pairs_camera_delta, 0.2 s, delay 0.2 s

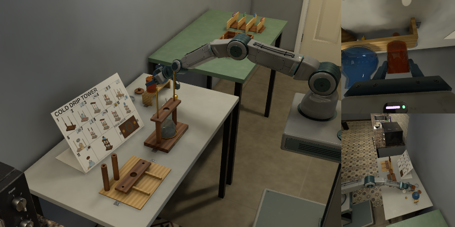R -105 -172 2111, -68 28 67, -50 49 -71, 57. Base. Camera 1167, -1 -83 -56

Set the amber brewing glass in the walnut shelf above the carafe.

position x=-1 y=-37 z=-26 rotation rx=+0.0 ry=+0.0 rz=+0.0 grip=-5 | base forward=+0 left=+0 turn_left=+0.0
